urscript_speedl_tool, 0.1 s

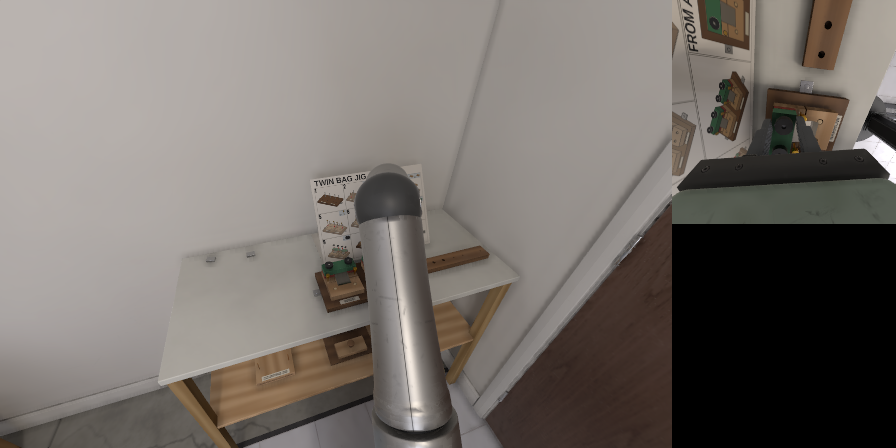R 153 595 660, 1 100 1, 50 0 -87, 34. Base. Camera 677, 0 59 81, 100 0 0

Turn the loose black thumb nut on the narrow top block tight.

speedl(in_tool([0.000, 0.000, 0.000, 0.02, 0.00, -2.15]), a=5)
rq_move(175)
set_base([0.000, 0.000, 0.00])
